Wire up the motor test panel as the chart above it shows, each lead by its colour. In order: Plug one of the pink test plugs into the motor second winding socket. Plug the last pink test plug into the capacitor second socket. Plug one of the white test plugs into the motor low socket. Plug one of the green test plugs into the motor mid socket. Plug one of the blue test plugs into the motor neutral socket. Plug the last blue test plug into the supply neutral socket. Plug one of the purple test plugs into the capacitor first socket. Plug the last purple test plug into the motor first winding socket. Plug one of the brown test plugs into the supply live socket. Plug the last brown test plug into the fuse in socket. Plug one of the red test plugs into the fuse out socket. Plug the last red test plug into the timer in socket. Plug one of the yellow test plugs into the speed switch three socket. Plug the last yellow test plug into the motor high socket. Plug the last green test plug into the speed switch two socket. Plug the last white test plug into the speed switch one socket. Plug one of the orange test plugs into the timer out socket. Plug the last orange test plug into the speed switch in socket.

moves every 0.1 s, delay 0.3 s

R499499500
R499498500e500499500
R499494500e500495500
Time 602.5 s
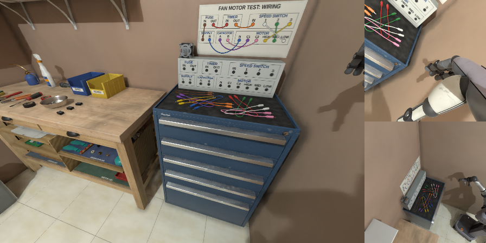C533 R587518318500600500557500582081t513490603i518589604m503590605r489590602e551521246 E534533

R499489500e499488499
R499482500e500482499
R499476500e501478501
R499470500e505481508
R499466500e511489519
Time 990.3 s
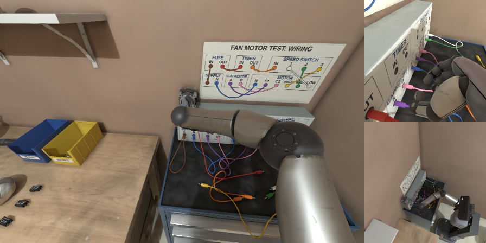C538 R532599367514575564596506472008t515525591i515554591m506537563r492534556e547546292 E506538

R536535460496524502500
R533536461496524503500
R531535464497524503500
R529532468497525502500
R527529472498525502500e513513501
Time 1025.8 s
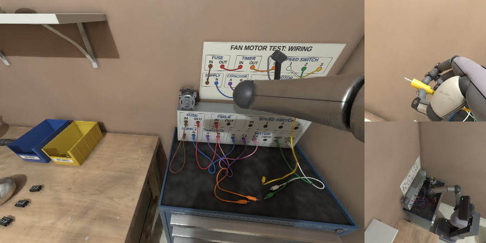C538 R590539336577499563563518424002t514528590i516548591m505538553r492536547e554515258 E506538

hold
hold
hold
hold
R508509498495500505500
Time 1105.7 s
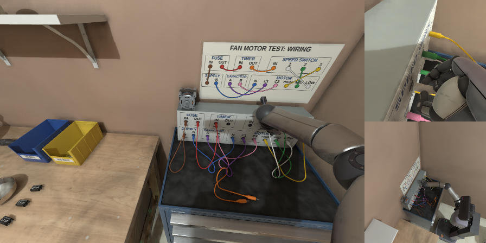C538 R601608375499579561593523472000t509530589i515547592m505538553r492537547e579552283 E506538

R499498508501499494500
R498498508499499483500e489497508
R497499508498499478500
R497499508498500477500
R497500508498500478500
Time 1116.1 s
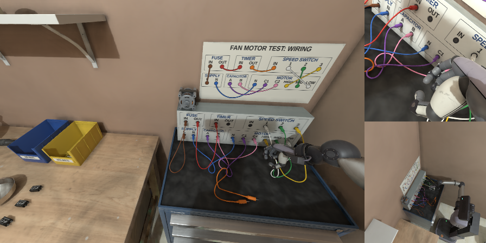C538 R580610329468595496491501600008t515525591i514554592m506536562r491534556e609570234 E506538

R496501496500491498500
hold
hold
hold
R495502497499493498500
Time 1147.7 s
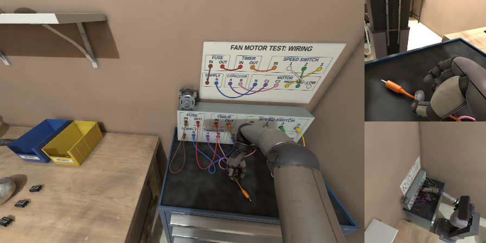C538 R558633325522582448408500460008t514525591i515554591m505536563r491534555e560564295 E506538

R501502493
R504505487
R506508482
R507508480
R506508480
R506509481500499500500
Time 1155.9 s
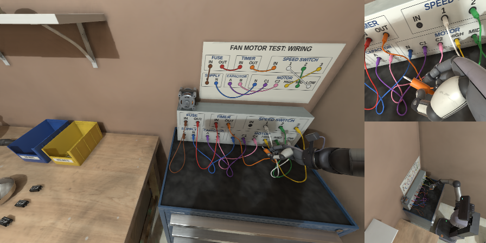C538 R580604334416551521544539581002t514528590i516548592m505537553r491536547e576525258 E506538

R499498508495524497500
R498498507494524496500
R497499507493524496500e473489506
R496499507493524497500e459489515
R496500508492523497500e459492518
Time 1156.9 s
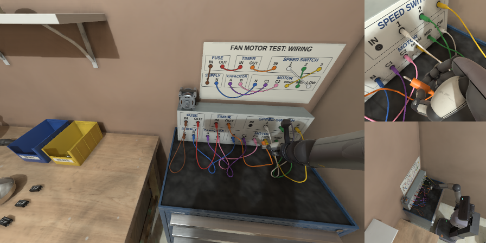C538 R581604343452563561587541527002t514528590i516548592m505537553r491536547e560517259 E506538

R496509537486512506500
R498510537488506506500t501509496i501492495
R501508526493501505500t502510495i502491494
R501504513t502511495i502489494
Rt502513494i502488493
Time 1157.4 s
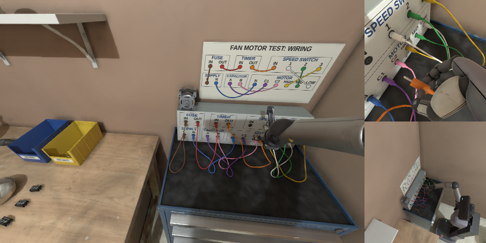C538 R581607356467573560589546493002t514528590i516548592m505537553r491536547e573529267 E506538

Rt502509496i500491495
Rt502506498i499494497m500501499
R499499500500500500500
hold
hold
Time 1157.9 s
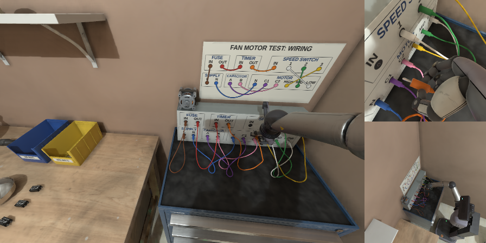C538 R581609361465574557587548491001t514529590i518547592m505537553r491536547e575532270 E506538

hold
hold
hold
hold
R499501506499501500500
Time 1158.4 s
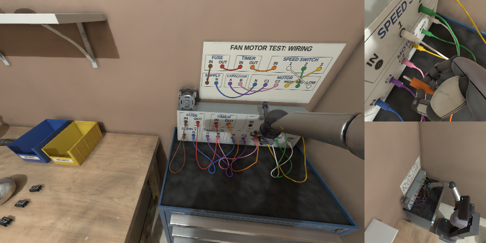C538 R581609361464574557587549491002t515528590i516548592m505538552r491536547e575533270 E506538

R499503514498503500500
R499504521498504500500
R498504523498504500500
R499502520499503500500
R499501515
R500499510m500500501
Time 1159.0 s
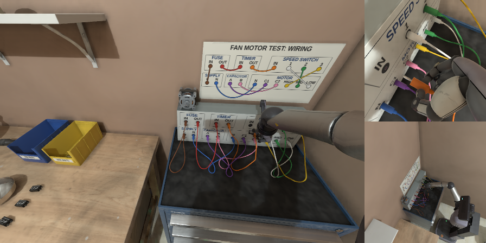C538 R581610366466575556586549487002t515528590i516548592m505538552r491536547e574535273 E506538

R500499506
R500498504
R499499503
R499498502
R499497501
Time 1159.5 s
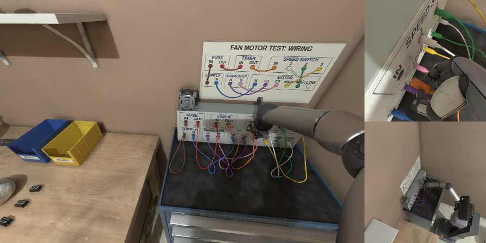C538 R582610371467576556586549485002t515528590i516548592m505538553r491536547e572540279 E506538

hold
R499496500
R499497501
R499498501
hold
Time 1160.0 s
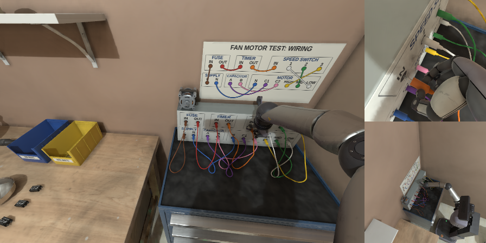C538 R582610372467576556586549485002t515528590i516548592m505538553r491536547e572541279 E506538

Rt502507497i501493496
hold
Rt502508497i501492496
Rt502509496i501491495
Rt501506497i500493496
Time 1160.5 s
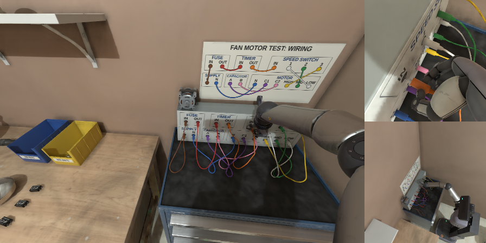C538 R582610373467576556586549485002t515528590i516548592m505538553r491536547e572541280 E506538

hold
R500497499
R500496499i501494497
hold
R500498500
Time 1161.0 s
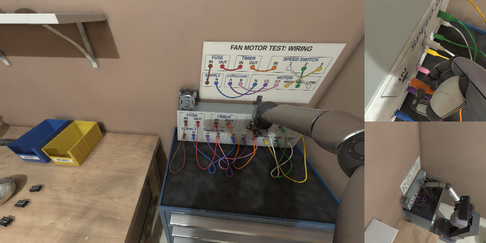C538 R582610373467576556586549485002t515528590i515547592m505538553r491536547e572541280 E506538

R499499501
R499499502501501497500
R499498502501501494500
R499498502501501490500t500508497i501493496
R498498503501501487500t501509496i502492495e477492507
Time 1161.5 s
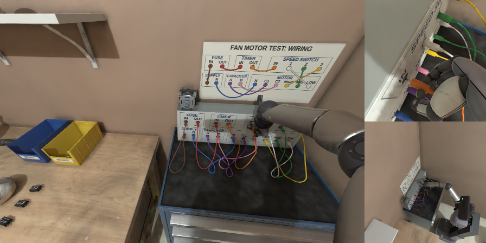C538 R582609373468576557586548485002t515528590i515548592m505538553r491536547e572541280 E506538

R498498504502501484500t501510496i502490495
R498497504502501483500t502512495i502489494
R497497504502501482500t502513494i502488493
R497498504501501482500t503514493i502486491
R497498505500500482500
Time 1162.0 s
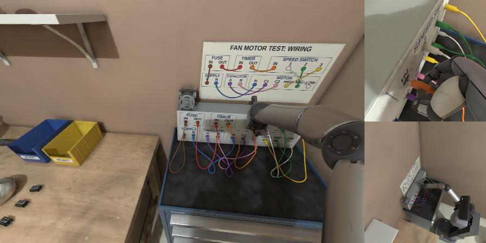C538 R583609374483579558593532484002t514529590i516548592m505538553r491536546e563538283 E506538

R497499504499500483500
R498499504498499486500
R498499504499500491500
hold
R498499504
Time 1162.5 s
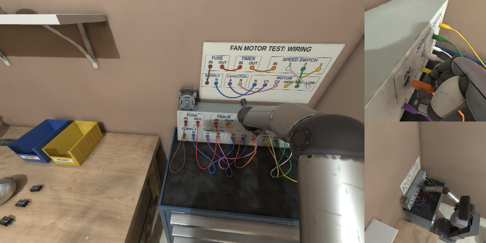C538 R583609375501582558598511483001t513529590i515548592m505538553r491536546e554538286 E506538

hold
hold
R498499505501499505500t503515492i503484490
R499499506501499510500t504517490i504483488
R499499507502499516500
R499498507502500519500t504517490
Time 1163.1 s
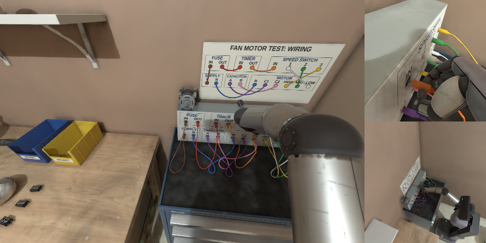C538 R583609375506582557598505483001t513529590i515548592m505538553r491536546e551539287 E506538

R499498507502500520500
R499498508502499521500
R499498508503499521500
R499498508503499519500
R498498508501499507500
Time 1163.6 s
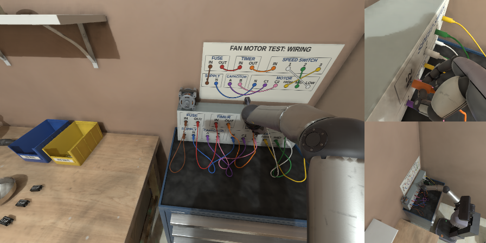C538 R583609376489580559595525483001t513530589i515548591m505538553r491536546e560539286 E506538

R498497509500499493500e487500506
R497497509499499482500
R497497509499499478500
R497498510498499477500
R497498510498500477500
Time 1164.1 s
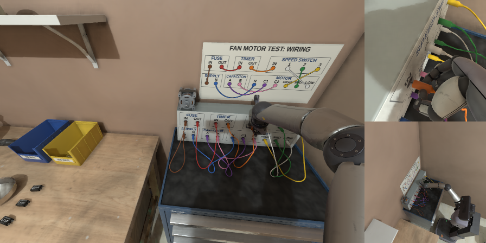C538 R583609377477577560591539484001t512530589i515548591m505538553r491536546e564541285 E506538

R497498510499500483500
R497498509
hold
hold
hold
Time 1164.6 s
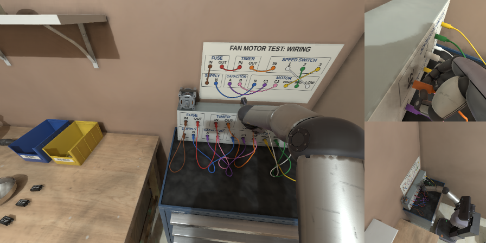C538 R584609377501582557598511483000t511530589i515548591m505538553r491536546e553540289 E506538

R497497508501499507500
R497497508502499515500
R497496508502499521500
R498496508503499523500
R498496509503499523500
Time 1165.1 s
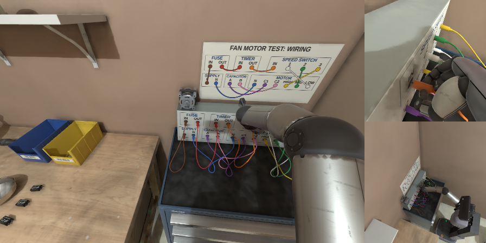C538 R584609377499582558598513483000t511530589i515548591m505538553r491536546e554540288 E506538

R498496509503499521500
R497496509502499509500
R497497509500499494500e489499505
R496498509499499483500e473496510
R495498509498499478500e465496512
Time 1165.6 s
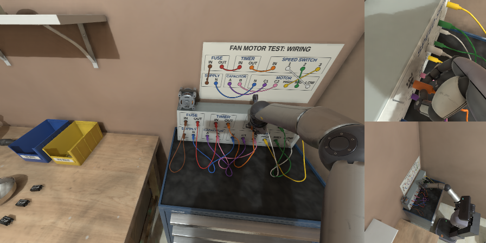C538 R583609377474575560588544484001t511530589i515548592m505538553r491536546e568542284 E506538

R495499509498499477500
R495499509498499477500
R496499509499499483500
R496499509
hold
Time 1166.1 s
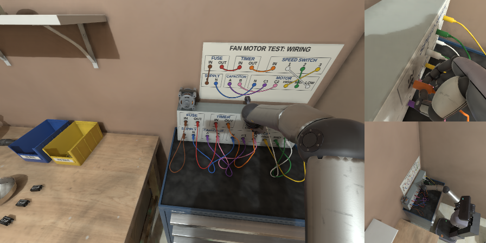C538 R583609377496581558597518483000t511530589i515548591m505538553r491536546e555540288 E506538

hold
hold
R498498508501499507500
R500497507502499515500
R501497507502499521500
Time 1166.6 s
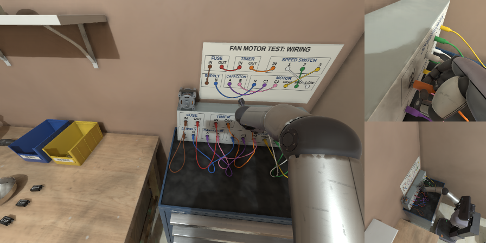C538 R583609377502582557598510483000t511530589i515548591m505538553r491536546e552540289 E506538

R501497507503499523500
R500497508503499523500
R500497508503499521500
R499497508501499509500
R499497508500499495500
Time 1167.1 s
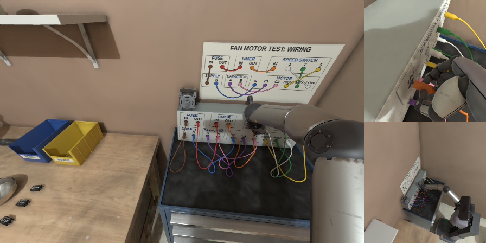C538 R583609377484579559593532483000t511530589i515548591m505538553r491536546e561540286 E506538

R498498508499499483500
R497498508499499478500
R497499508498499477500e462498512
R497499508498499478500e463501512
R498499508499500484500e473503509
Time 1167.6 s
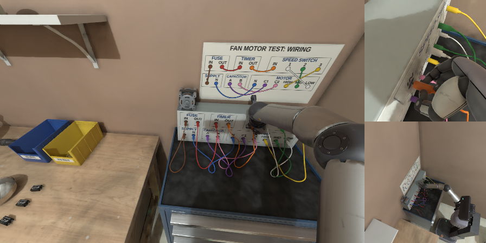C538 R583609377482579559593533484001t511530589i515548591m505538553r491536546e565541285 E506538

hold
R498498508500499496500
hold
hold
R498499500t506516491i504483489
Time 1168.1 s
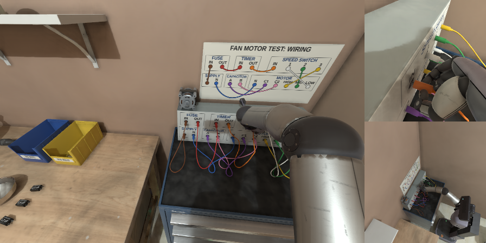C538 R584609377501582558598510483000t511530589i515548591m505538553r491536546e553540289 E506538

R497499494501499499500t505512494i503488493m500499502r500499502
R497499493506497499500t504502499i501498498m500498506r500499504
R497499495511495498500t502496501i499506500m500498508r501497506
R497498496510495499500t502495501i499506500r500498507
R498498496t501495501i499505500m500500505r500500505
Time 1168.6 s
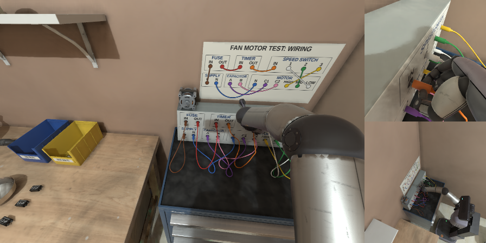C538 R584609375502581558598510484001t512530589i515548591m505538554r491535547e552539287 E506538

Rm500501503r500501503
Rt500499500i500501500
Ri500499500r500500501
Ri500499500
hold
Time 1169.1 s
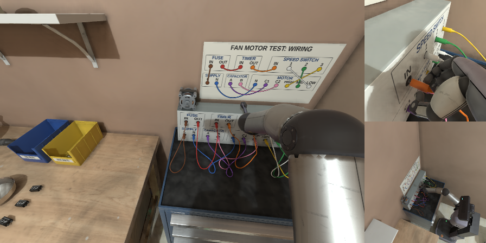C538 R583609374499575566599510490009t515524591i514555592m505536562r492534555e549535285 E506538

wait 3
Rt500501500i500498500
Rt500504500i501495500
hold
Rt500504500i501495500
Ri499500500
hold
Rt501502498i501494497m500500499r500500499
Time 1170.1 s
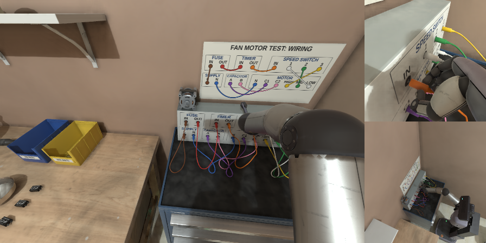C538 R583609374500575566599510490003t515528591i515550592m505537563r492534556e549535285 E506538

Rt501509495i502487494m500500497r500500498
Rt502515491i504482489r500500497
Rt502516491i504482489m500500497
Rm500500497r500500498
Rt501512493i503486492r500500498
Rt501514492i503485490m500500497r500500498
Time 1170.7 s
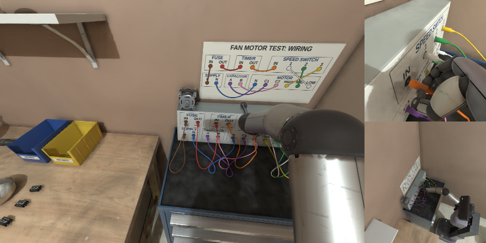C538 R583609374499575566599510490001t515529590i515548592m505537560r492534553e549535285 E506538

Rt502516491i504484489r500500498
Rt502517490i504483488m500500497r500500498
R498499501r500500498
R498499502m500500498r500501498
R498499504m500501498
R498498505
R498498506501500501500
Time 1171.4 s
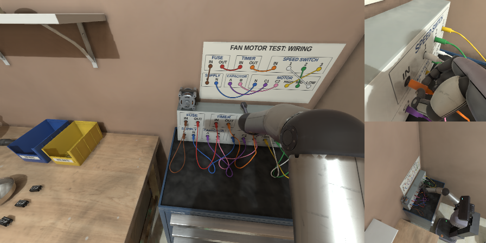C538 R583609374500575566599510490001t515529590i515548592m505537554r492534549e549535285 E506538

R498498507501500506500r500501499
R498499508501500511500
R499499508502500516500
R499499508502499519500
R499498508503499520500
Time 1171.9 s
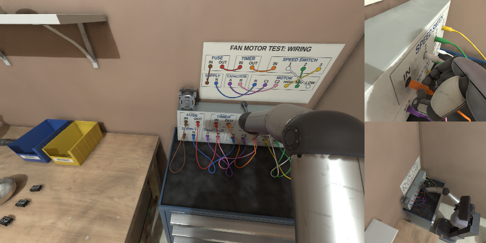C538 R583609375496575566598515489002t514529590i515548592m505538553r492536547e552536285 E506538

R499498509503499521500
R499499509503499521500
R498499508502499517500
R498499508500499504500
R497498506499500491500
